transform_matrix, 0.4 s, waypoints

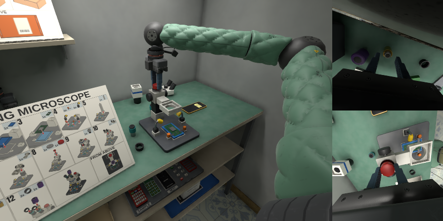R 722 -405 1018, 0 0 -100, -100 2 0, 36. L 980 182 891, 0 0 -100, 9 -100 0, 43. Base. Camera 138 -53 1296, 70 -49 -52, -57 -82 0
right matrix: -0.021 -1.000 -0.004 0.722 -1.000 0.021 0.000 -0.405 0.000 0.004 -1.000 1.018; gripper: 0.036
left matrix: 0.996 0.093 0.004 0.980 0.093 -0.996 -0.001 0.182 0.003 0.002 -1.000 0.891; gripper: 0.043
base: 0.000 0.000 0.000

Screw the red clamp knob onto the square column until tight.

right matrix: -0.038 -0.999 -0.004 0.722 -0.999 0.038 0.001 -0.405 -0.001 0.004 -1.000 1.018; gripper: 0.047
left matrix: 0.996 0.093 0.004 0.980 0.093 -0.996 -0.001 0.182 0.004 0.002 -1.000 0.891
